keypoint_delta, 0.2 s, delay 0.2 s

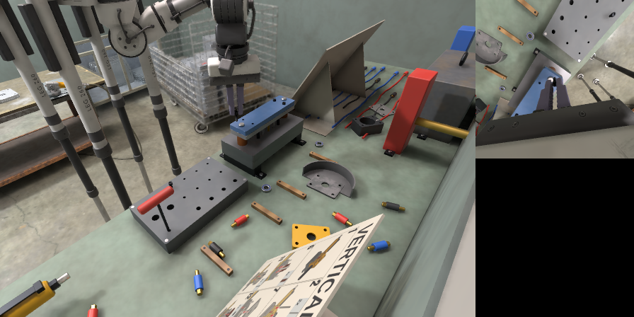R -20 308 585, 0 100 0, -100 0 -9, 9. Base. Camera 1343, -3 62 78, 100 5 0

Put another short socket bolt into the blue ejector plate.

R531503519492501503511501496 B500500500
